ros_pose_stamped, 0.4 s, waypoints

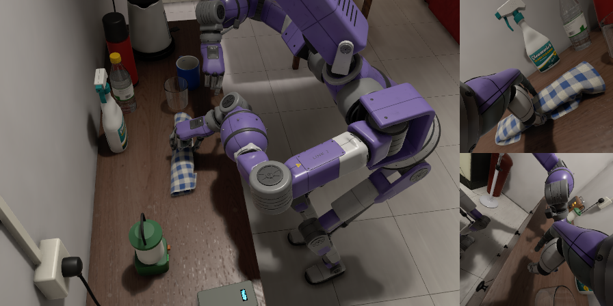R 390 -235 113, 7 -2 -100, 18 98 0, 17, tips 15 24 124, 15 70 125, 6 44 74, -10 40 66. L 537 -86 37, 27 -5 -96, -94 17 -28, 29, tips 15 -15 125, 15 -73 125, 6 -45 63, -10 -43 56. Base. Camera 654 746 985, -20 -62 -76, -95 30 0
right_pose: {position: {x: 0.3904, y: -0.2353, z: 0.1132}, orientation: {x: 0.092, y: 0.995, z: -0.005, w: 0.035}}
right_gripper: {position: 0.0172}
right_thumb: {thumb_x: 0.0147, thumb_y: 0.0244, thumb_z: 0.1245}
right_index: {index_x: 0.0152, index_y: 0.0697, index_z: 0.1254}
right_middle: {middle_x: 0.0063, middle_y: 0.0435, middle_z: 0.0744}
right_ring: {ring_x: -0.0102, ring_y: 0.0404, ring_z: 0.0657}
left_pose: {position: {x: 0.5366, y: -0.0858, z: 0.0365}, orientation: {x: -0.633, y: 0.761, z: -0.109, w: 0.090}}
left_gripper: {position: 0.0289}
left_thumb: {thumb_x: 0.0145, thumb_y: -0.0152, thumb_z: 0.1245}
left_index: {index_x: 0.0152, index_y: -0.0733, index_z: 0.1251}
left_middle: {middle_x: 0.0063, middle_y: -0.0448, middle_z: 0.0627}
left_ring: {ring_x: -0.0100, ring_y: -0.0430, ring_z: 0.0557}
base: {forward: 0.0000, left: 0.0000, turn_left: 0.000}

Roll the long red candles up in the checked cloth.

right_pose: {position: {x: 0.3903, y: -0.2359, z: 0.1123}, orientation: {x: 0.092, y: 0.995, z: -0.005, w: 0.040}}
right_gripper: {position: 0.0170}
right_thumb: {thumb_x: 0.0146, thumb_y: 0.0246, thumb_z: 0.1245}
right_index: {index_x: 0.0154, index_y: 0.0699, index_z: 0.1257}
right_middle: {middle_x: 0.0063, middle_y: 0.0435, middle_z: 0.0745}
right_ring: {ring_x: -0.0102, ring_y: 0.0400, ring_z: 0.0651}
left_pose: {position: {x: 0.5208, y: -0.0830, z: 0.0245}, orientation: {x: -0.640, y: 0.768, z: -0.017, w: 0.016}}
left_gripper: {position: 0.0132}
left_thumb: {thumb_x: 0.0165, thumb_y: -0.0307, thumb_z: 0.1216}
left_index: {index_x: 0.0169, index_y: -0.0578, index_z: 0.1217}
left_middle: {middle_x: 0.0063, middle_y: -0.0445, middle_z: 0.0633}
left_ring: {ring_x: -0.0100, ring_y: -0.0421, ring_z: 0.0563}
base: {forward: 0.0001, left: -0.0001, turn_left: 0.000}
